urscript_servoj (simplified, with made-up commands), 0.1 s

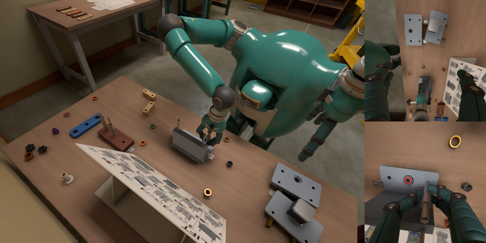R joints 112 40 -95 113 -83 72 160, 373 -29 86, 3 -6 -100, -39 92 -6, 5, tips 0 -11 145, 12 12 147, -12 10 146. L joints 114 84 -60 122 -54 104 83, 318 224 335, 1 0 -100, 98 22 1, 126, tips 0 75 145, 12 -74 147, -12 -74 147. Torso joints 471. Base. Camera 755 195 682, -47 -46 -75, -74 67 6
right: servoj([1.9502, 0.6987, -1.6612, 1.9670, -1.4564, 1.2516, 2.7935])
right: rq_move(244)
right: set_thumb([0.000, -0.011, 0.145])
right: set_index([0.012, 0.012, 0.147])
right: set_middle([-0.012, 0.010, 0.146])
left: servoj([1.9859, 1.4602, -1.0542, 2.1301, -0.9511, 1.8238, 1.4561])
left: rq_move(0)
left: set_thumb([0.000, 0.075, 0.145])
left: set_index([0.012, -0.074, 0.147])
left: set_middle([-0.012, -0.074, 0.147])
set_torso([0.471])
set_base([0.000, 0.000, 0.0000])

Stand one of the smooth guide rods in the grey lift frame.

right: servoj([1.9706, 0.7127, -1.6386, 1.9668, -1.4193, 1.2761, 2.7785])
right: rq_move(255)
right: set_thumb([0.000, -0.007, 0.144])
right: set_index([0.012, 0.006, 0.145])
right: set_middle([-0.012, 0.008, 0.145])
left: servoj([1.9806, 1.4588, -1.0573, 2.1305, -0.9536, 1.8208, 1.4544])
set_base([0.000, 0.000, 0.0003])
